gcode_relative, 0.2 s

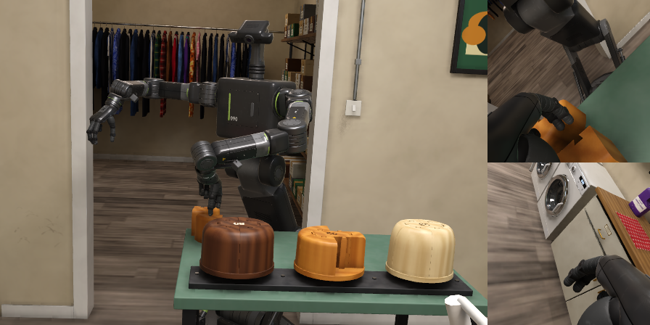R 420 -421 262, 0 0 -100, 100 0 0, 70, tips 15 4 124, 24 89 125, 6 89 125, -10 41 66, -22 39 59. L 447 189 121, -1 -1 -100, 87 49 -1, 69, tips 15 -5 124, 23 -88 126, 6 -88 125, -10 -40 66, -21 -39 60. Base. Camera 1750 1302 623, -78 -60 -20, -61 79 5

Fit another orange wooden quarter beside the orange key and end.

T1 G91 G1 X0.0 Y0.0 Z0.0 A0.0 B0.0 C0.0 S70.2
T2 G91 G1 X-0.4 Y0.4 Z-16.9 A0.0 B0.0 C0.0 S62.5
T2 M100 (thumb) 0.2 -4.8 -0.4
T2 M100 (index) 0.0 3.2 0.0
T2 M100 (middle) 0.0 4.2 0.0
